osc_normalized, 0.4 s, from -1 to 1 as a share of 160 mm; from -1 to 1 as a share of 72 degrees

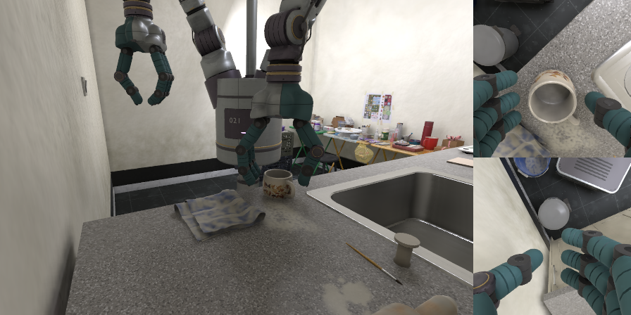R 552 -198 252, 1 0 -100, -34 94 0, 28, tips 0 -29 232, 37 27 234, 0 27 234, -37 27 234. L 636 266 61, 0 -1 -100, -4 100 -1, 105, tips 0 68 232, 37 -66 235, 0 -65 235, -37 -66 235. Camera 1263 363 288, -91 -31 -28, -32 95 0

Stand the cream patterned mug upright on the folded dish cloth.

[0.000, 0.000, 0.000, 0.000, 0.000, 0.000, 0.72, 0.000, 0.000, 0.000, 0.000, 0.000, 0.000, 0.000, 0.000, 0.000, 0.000, 0.000, 0.000, -0.003, -0.001, -0.075, 0.000, 0.000, 0.000, -0.04, 0.000, 0.000, 0.000, 0.000, 0.000, 0.000, 0.000, 0.000, 0.000, 0.000, 0.000, 0.000]
